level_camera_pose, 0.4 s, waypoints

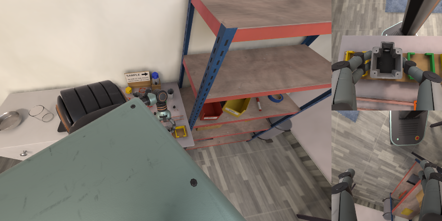R 262 696 -187, 1 100 0, -63 0 78, 126, tips 0 -75 146, 12 74 147, -12 74 147. L 6 720 309, 17 82 -54, -98 11 -15, 49, tips 0 33 145, 12 -33 147, -12 -33 147. Base. Head 51 57. Camera 795, 0 84 54, 100 0 0
R565674203501600500437500578126t500500500i500500500m500500500 L502680327517582446402511485049t500500500i500500500m500500500 B500500500 E500500

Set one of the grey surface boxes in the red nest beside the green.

L501683328517583446402510485034t500487497i500510498m500510498
